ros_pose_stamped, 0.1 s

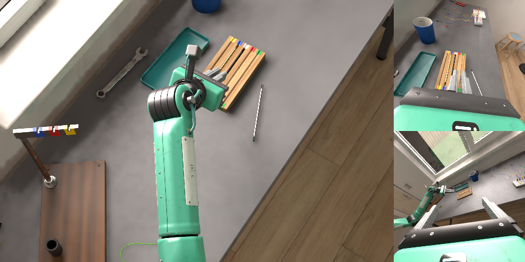R 623 -238 365, 46 81 -36, 72 -58 -38, 110. L 740 216 120, 59 -55 -59, -69 -73 0, 7. Camera -7 352 1335, 46 -5 -89, -19 -98 -4
right_pose: {position: {x: 0.6235, y: -0.2384, z: 0.3645}, orientation: {x: -0.783, y: -0.257, z: -0.420, w: 0.379}}
right_gripper: {position: 0.1100}
left_pose: {position: {x: 0.7399, y: 0.2163, z: 0.1195}, orientation: {x: 0.830, y: -0.329, z: 0.419, w: 0.166}}
left_gripper: {position: 0.0070}

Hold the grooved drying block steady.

finished: true
